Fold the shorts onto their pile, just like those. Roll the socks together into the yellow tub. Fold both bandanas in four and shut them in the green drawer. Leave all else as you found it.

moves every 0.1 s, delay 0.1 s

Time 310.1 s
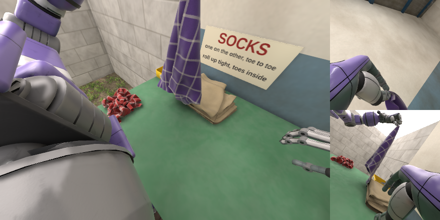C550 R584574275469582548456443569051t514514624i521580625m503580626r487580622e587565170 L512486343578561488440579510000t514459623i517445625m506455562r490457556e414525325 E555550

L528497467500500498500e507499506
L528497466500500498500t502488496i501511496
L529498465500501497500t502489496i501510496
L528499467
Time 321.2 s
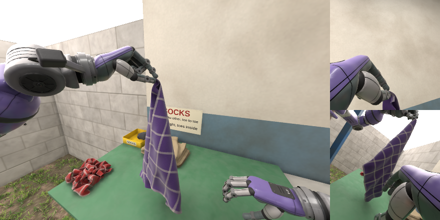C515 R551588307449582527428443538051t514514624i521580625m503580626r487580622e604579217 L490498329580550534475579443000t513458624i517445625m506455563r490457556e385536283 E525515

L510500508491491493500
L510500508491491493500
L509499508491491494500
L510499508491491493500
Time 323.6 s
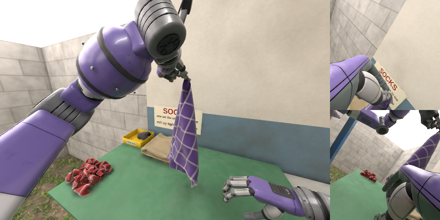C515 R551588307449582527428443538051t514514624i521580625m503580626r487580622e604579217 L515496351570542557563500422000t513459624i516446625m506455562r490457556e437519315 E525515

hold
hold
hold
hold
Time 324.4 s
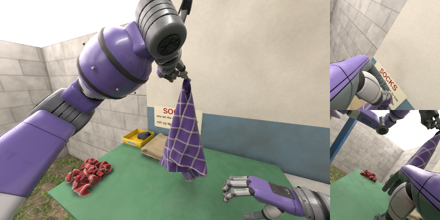C515 R551588307449582527428443538051t514514624i521580625m503580626r487580622e604579217 L515496351570542557563500423000t513459624i516446625m506455562r490457556e437519315 E525515

hold
hold
hold
hold
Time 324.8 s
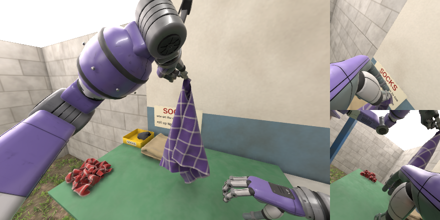C515 R551588307449582527428443538051t514514624i521580625m503580626r487580622e604579217 L515496351570542557563500423000t513459624i516446625m506455562r490457556e437519315 E525515

hold
hold
hold
hold
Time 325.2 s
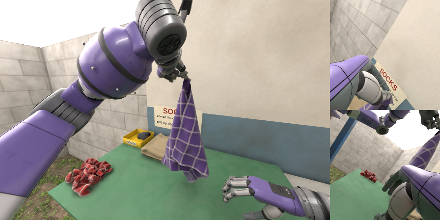C515 R551588307449582527428443538051t514514624i521580625m503580626r487580622e604579217 L515496351570542557563500423000t513459624i516446625m506455562r490457556e437519315 E525515

hold
hold
hold
hold
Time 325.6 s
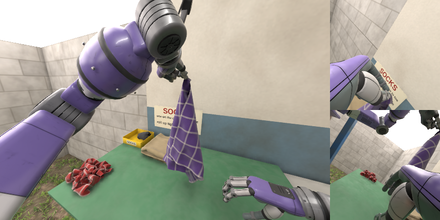C515 R551588307449582527428443538051t514514624i521580625m503580626r487580622e604579217 L515496351570542557563500423000t513459624i516446625m506455562r490457556e437519315 E525515

hold
hold
hold
hold
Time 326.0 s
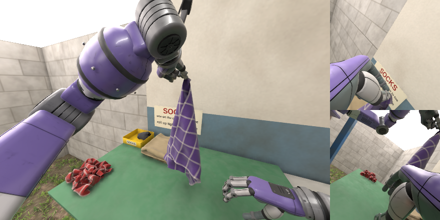C515 R551588307449582527428443538051t514514624i521580625m503580626r487580622e604579217 L515496351570542557563500423000t513459624i516446625m506455562r490457556e437519315 E525515

hold
hold
hold
hold
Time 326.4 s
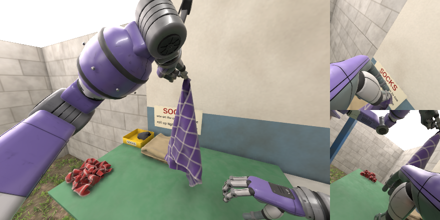C515 R551588307449582527428443538051t514514624i521580625m503580626r487580622e604579217 L515496351570542557563500423000t513459624i516446625m506455562r490457556e437519315 E525515

hold
hold
hold
hold
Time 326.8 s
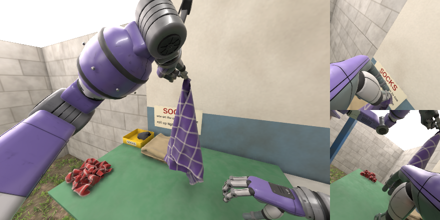C515 R551588307449582527428443538051t514514624i521580625m503580626r487580622e604579217 L515496351570542557563500423000t513459624i516446625m506455562r490457556e437519315 E525515

hold
hold
hold
hold
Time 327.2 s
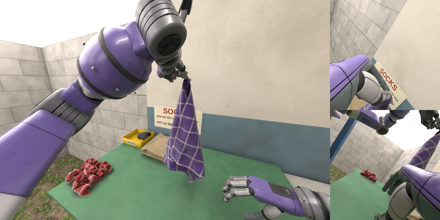C515 R551588307449582527428443538051t514514624i521580625m503580626r487580622e604579217 L515496351570542557563500423000t513459624i516446625m506455562r490457556e437519315 E525515

hold
hold
hold
hold
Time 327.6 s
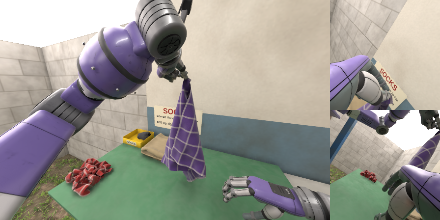C515 R551588307449582527428443538051t514514624i521580625m503580626r487580622e604579217 L515496351570542557563500423000t513459624i516446625m506455562r490457556e437519315 E525515

hold
hold
hold
hold
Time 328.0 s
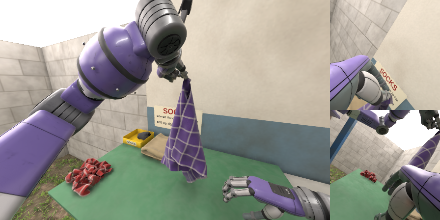C515 R551588307449582527428443538051t514514624i521580625m503580626r487580622e604579217 L515496351570542557563500423000t513459624i516446625m506455562r490457556e437519315 E525515

hold
hold
hold
hold
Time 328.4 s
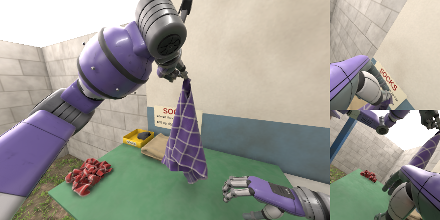C515 R551588307449582527428443538051t514514624i521580625m503580626r487580622e604579217 L515496351570542557563500423000t513459624i516446625m506455562r490457556e437519315 E525515

hold
hold
hold
hold
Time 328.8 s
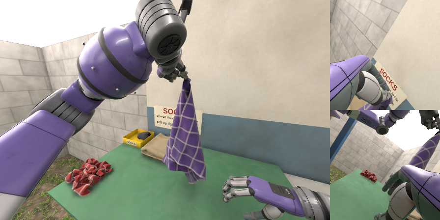C515 R551588307449582527428443538051t514514624i521580625m503580626r487580622e604579217 L515496351570542557563500423000t513459624i516446625m506455562r490457556e437519315 E525515

hold
hold
hold
hold
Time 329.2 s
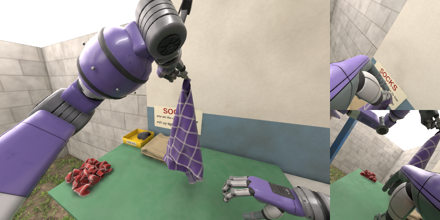C515 R551588307449582527428443538051t514514624i521580625m503580626r487580622e604579217 L515496351570542557563500423000t513459624i516446625m506455562r490457556e437519315 E525515

hold
hold
hold
hold
L500499501501499506500
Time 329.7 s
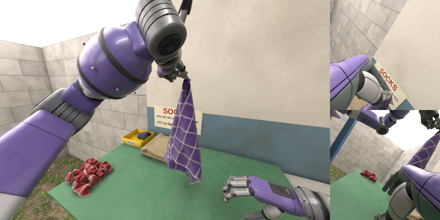C515 R551588307449582527428443538051t514514624i521580625m503580626r487580622e604579217 L515496351570542557563500423000t513459624i516446625m506455562r490457556e437519315 E525515

L500498503501497512500
L501498503502496514500
L501499503502497515500e505484495
L500499504502497515500e502481493
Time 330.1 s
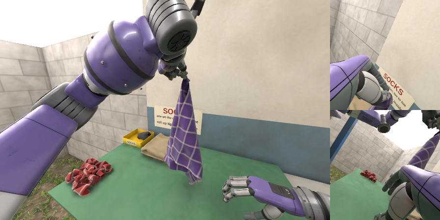C515 R551588307449582526428443538051t514514624i521580625m503580626r487580622e604579217 L515496352560552561565513425000t513459624i516446625m506455562r490457556e440516314 E525515

L500498503502497514500e504484494
L501499503502497514500
L501499504502497514500
L500499504503497515500
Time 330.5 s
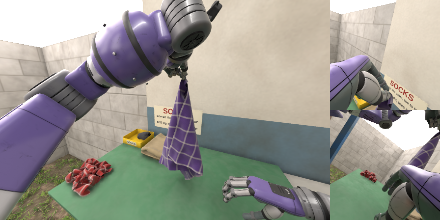C515 R551588307449582526428443538051t514514624i521580625m503580626r487580622e604579217 L515496354545562565564529429000t513459624i516446625m506455562r490457556e442509312 E525515

L500499503503497514500
L501500503502497514500
L501499503502497514500
L501499503502497515500e508490495
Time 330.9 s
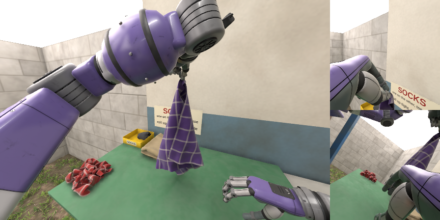C515 R551588307449582526428443538051t514514624i521580625m503580626r487580622e604579217 L514496355527567569558546433000t513459624i516446625m506455562r490457556e446506310 E525515

L501500503502497514500
L501500503503497514500
L501500504502497514500
L501500504502497514500
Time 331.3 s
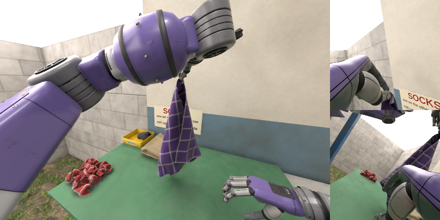C515 R551588307449582527428443538051t514514624i521580625m503580626r487580622e604579217 L514496357509568573550560437000t513459624i516446625m506455562r490457556e450502309 E525515

L500500504502497515500
L501501503502497515500
L501500503503497514500e507493495
L501500504503497514500
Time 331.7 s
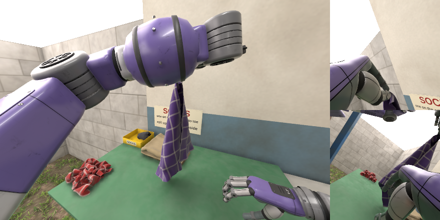C515 R551588307449582527428443538051t514514624i521580625m503580626r487580622e604579217 L513496359493567574539570441000t513459624i516446625m506455562r490457556e453500307 E525515

L500500504502497514500
L500501503502497514500
L501501503502497513500
L501500502501498508500
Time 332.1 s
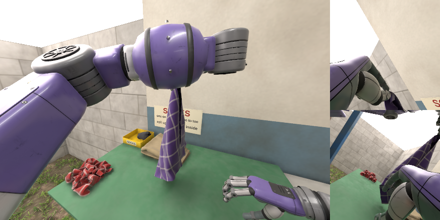C515 R551588307449582527428443538051t514514624i521580625m503580626r487580622e604579217 L513496360474559576524581446000t513459624i516446625m506455562r490457556e456498305 E525515

L500500501
hold
hold
hold
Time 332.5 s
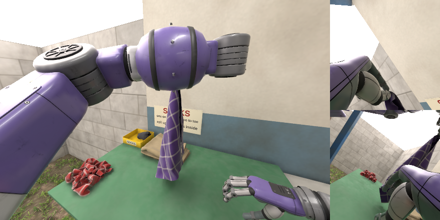C515 R551588307449582527428443538051t514514624i521580625m503580626r487580622e604579217 L513496361470557576521582447000t514459624i516446625m506455562r490457556e458498305 E525515

hold
hold
hold
hold
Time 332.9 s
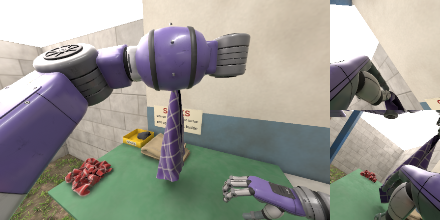C515 R551588307449582527428443538051t514514624i521580625m503580626r487580622e604579217 L513496361470558576521582446000t514459624i516446625m506455562r490457556e457498305 E525515

hold
hold
hold
hold
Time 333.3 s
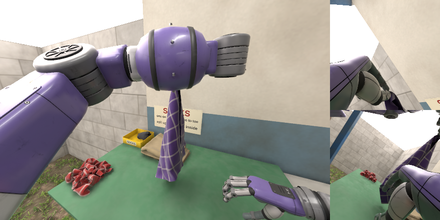C515 R551588307449582527428443538051t514514624i521580625m503580626r487580622e604579217 L513496361470558576521582446000t514459624i516446625m506455562r490457556e457498305 E525515

hold
hold
hold
hold
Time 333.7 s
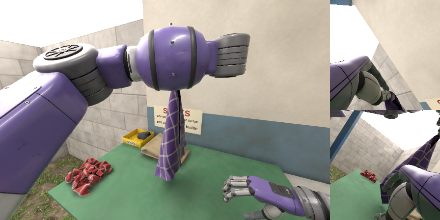C515 R551588307449582527428443538051t514514624i521580625m503580626r487580622e604579217 L513496361470558576521582446000t514459624i516446625m506455562r490457556e457498305 E525515

hold
hold
hold
hold
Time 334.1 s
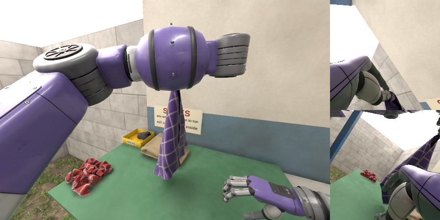C515 R551588307449582527428443538051t514514624i521580625m503580626r487580622e604579217 L513496361470558576521582446000t514459624i516446625m506455562r490457556e457498305 E525515

hold
hold
hold
hold
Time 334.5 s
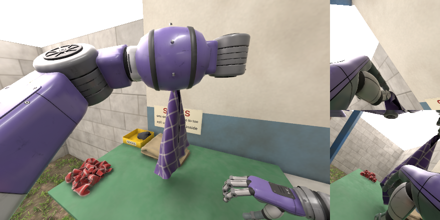C515 R551588307449582527428443538051t514514624i521580625m503580626r487580622e604579217 L513496361470558576521582446000t514459624i516446625m506455562r490457556e457498305 E525515

hold
hold
hold
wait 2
R498499505499505502500m501499500
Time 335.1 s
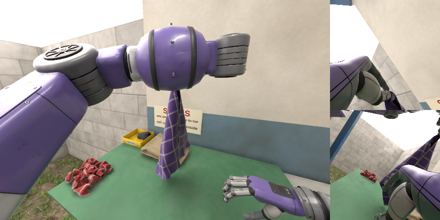C515 R551588307449582527428443538051t514514624i521580625m503580626r487580622e604579217 L513496361470558576521582446000t514459624i516446625m506455562r490457556e457498305 E525515

R496497510499510504500t501501500r500499500
R495497512499511505500i500499500
R495497512499511505500i500498500m500498500r500498500
R495497512498512505500t500504500
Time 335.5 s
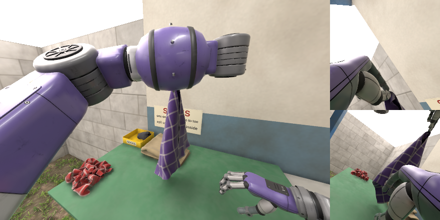C515 R549587312448579532437439549050t515514624i521580625m504580626r487580622e604580217 L513496361470558576521582446000t514459624i516446625m506455562r490457556e457498305 E525515

R495497512498512505500t500502500i500498500
R495497512499512505500t500504500i500497500m500498500
R494497513499512505500t500499500i499500500m500499500r500499500
R495498513498512505500t499500500i500499500
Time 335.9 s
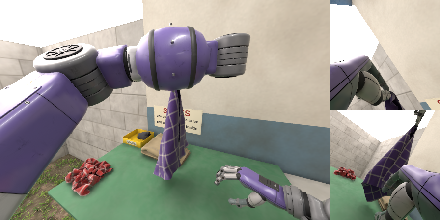C515 R547586317449577539452437561044t515518624i521577625m504577626r487578622e604580216 L513496361470558576521582446000t514459624i516446625m506455562r490457556e457498305 E525515

R495497512498511505500t499500500m500499500r500498500
R495497512499511505500t500501500i500499500e503492503
R494497512499512504500t501500500r500498500e502493504
R495497511499512504500t501505500i500497500m500498500
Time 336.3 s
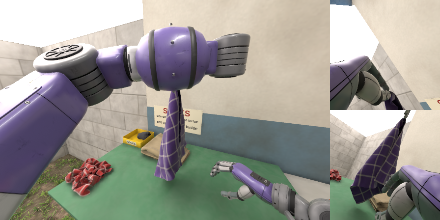C515 R545585323451574546468435569044t515518624i521576625m504576626r487577622e604578218 L513496361470558576521582446000t514459624i516446625m506455562r490457556e457498305 E525515

R495497511499511505500t500501500i500499500m500499500
R497498507499507503500
R499499503
hold
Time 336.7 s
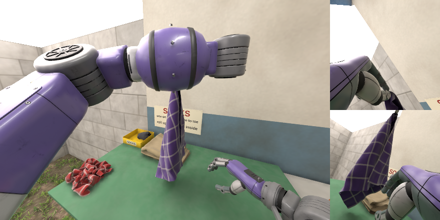C515 R543583327453572551480435574041t515519624i521575625m504575626r487576622e603581220 L513496361470558576521582446000t514459624i516446625m506455562r490457556e457498305 E525515

hold
hold
hold
hold
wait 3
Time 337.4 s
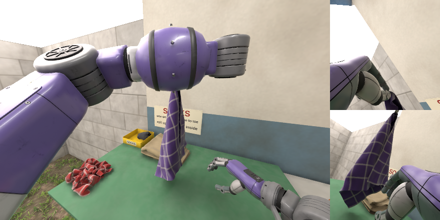C515 R543583327454572551480435574041t515519624i521575625m504575626r487576622e602581220 L513496361470558576521582446000t514459624i516446625m506455562r490457556e457498305 E525515

hold
hold
hold
hold
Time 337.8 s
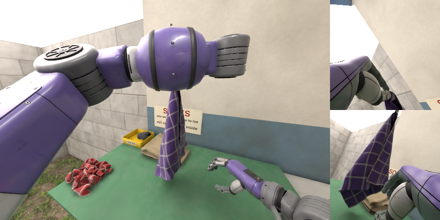C515 R543583327454572551480435574041t515519624i521575625m504575626r487576622e602581220 L513496361470558576521582446000t514459624i516446625m506455562r490457556e457498305 E525515

hold
hold
hold
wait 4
R497499502499504505500
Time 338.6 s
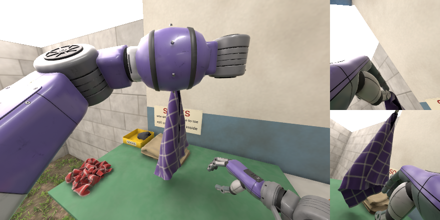C515 R543583327454572551480435574041t515519624i521575625m504575626r487576622e602581220 L513496361470558576521582446000t514459624i516446625m506455562r490457556e457498305 E525515

R494497504498509510500
R493496504497511512500
R494496504497511512500
R494496505497511512500
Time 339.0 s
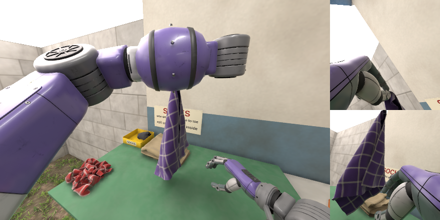C515 R541582329450567555499436577041t515519624i521575625m504575626r487576622e597589220 L513496361470558576521582446000t514459624i516446625m506455562r490457556e457498305 E525515

R494497505497511512500
R493497505498511511500
R493497505498511511500
R493496504497511511500
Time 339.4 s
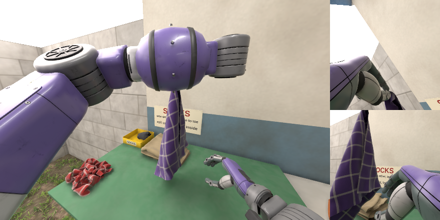C515 R538580331448560561522441578041t515519624i521575625m504575626r487576622e584600222 L513496361470558576521582446000t514459624i516446625m506455562r490457556e457498305 E525515

R493496504497511512500m500499500
R493496505497511512500e467515507
R493497505497511511500e473510507
R493497504497511511500e477507507
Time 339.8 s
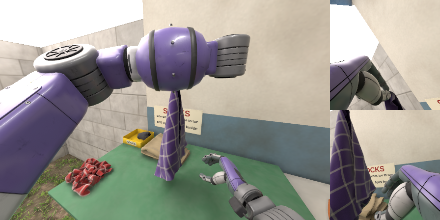C515 R535578334448554567545451574041t515519624i521575625m504574625r487576622e570609225 L513496361470558576521582446000t514459624i516446625m506455562r490457556e458498305 E525515

R493496504497511511500m500501500e479505508
R493496504498511511500e480503509
R492496504498511512500t500501500i500499500r500499500e481502509
R492496504497511512500e482501510
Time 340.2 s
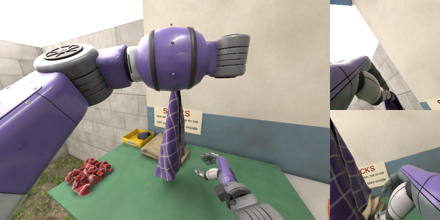C515 R532576336451547573565463567041t515519624i521575625m504575626r487576622e560611228 L513496361470558576521582446000t514459624i516446625m506455562r490457556e457498305 E525515

R493496505497511511500m500499500e483499512
R492496505497510511500e484498512
R492496505497510511500e485497513
R493497504497511511500e487495513
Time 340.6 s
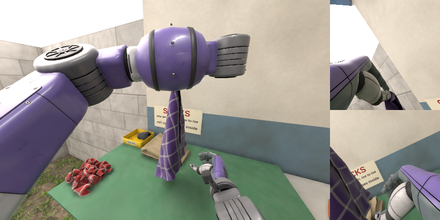C515 R529574338455542579580479556040t515519624i521574625m504574625r487575622e553611233 L513496361470558576521582446000t514459624i516446625m506455562r490457556e457498305 E525515

R493497504497511512500e488494514
R492496505497510512500e488493515
R493496505497510510500e489493515
R495497503498506506500e494495510
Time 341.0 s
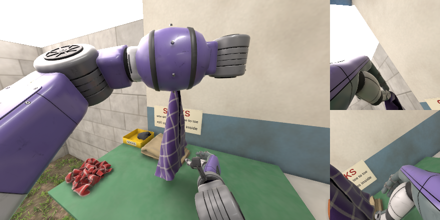C515 R526573340461538584590497543040t515519624i521574625m504574625r487575622e547608239 L513496361470558576521582446000t514459624i516446625m506455562r490457556e457498305 E525515

hold
R500500500500500500500
hold
hold
R494505506e504497504
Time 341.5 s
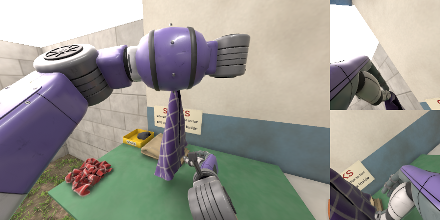C515 R525572341463538585592500540040t515519624i521574625m504574625r487575622e546607242 L513496361470558576521582446000t514459624i516446625m506455562r490457556e457498305 E525515

R488509512e508493508
R488509514e509491510
R489509514e509491510
R491508512e509491510
